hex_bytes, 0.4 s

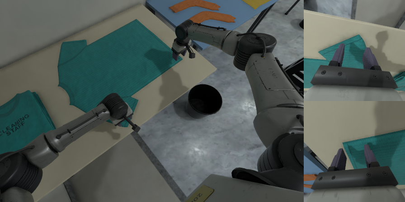R 163 649 588, 0 100 0, -80 0 -60, 50. L -137 650 189, 0 100 0, -80 0 -60, 50. Base. Head -37 66. Camera 705, 0 92 40, 100 0 0

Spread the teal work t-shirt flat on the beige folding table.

7DF7D191580080080078B8237DC917800800800767800800800800800
